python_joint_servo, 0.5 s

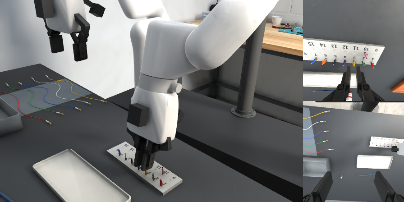R joints 93 -33 -59 116 -28 83 -138, 452 -207 247, 0 0 -100, 0 100 0, 89. L joints 52 6 -11 133 -17 31 -124, 443 28 58, 26 1 -97, -3 100 0, 13. Camera 798 375 426, -66 -61 -43, -68 74 0
right.servo_j([1.627, -0.575, -1.037, 2.028, -0.492, 1.448, -2.407])
right.gripper.move(0.089)
left.servo_j([0.907, 0.110, -0.197, 2.313, -0.297, 0.548, -2.162])
left.gripper.move(0.013)

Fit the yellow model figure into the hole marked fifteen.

left.servo_j([0.904, 0.132, -0.196, 2.325, -0.306, 0.514, -2.153])
